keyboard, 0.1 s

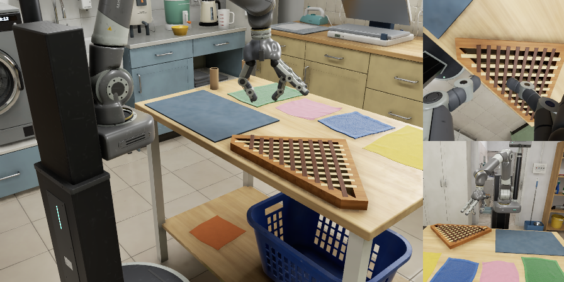R 157 413 1243, 8 100 -2, 99 -8 -13, 44, tips 0 -34 176, 30 122 159, 0 33 178, -30 124 158. Base. Camera 612, -1 42 91, 100 2 0

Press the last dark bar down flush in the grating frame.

> d16 r2 s13 index 0 1 -1
